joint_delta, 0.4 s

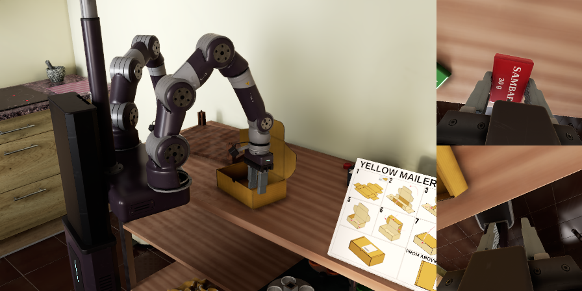R joints 5 13 25 117 -1 29 -5, 352 -216 143, -6 0 -100, 0 -100 0, 40. L joints 38 26 33 101 -2 20 -26, 334 409 69, 0 1 -100, 19 -98 -1, 55. Torso joints 765. Base. Camera -476 -1386 845, 47 80 -36, 85 -52 -3

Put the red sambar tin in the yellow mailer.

R501500500500499501500500 L338438498552512517628494 B500500500
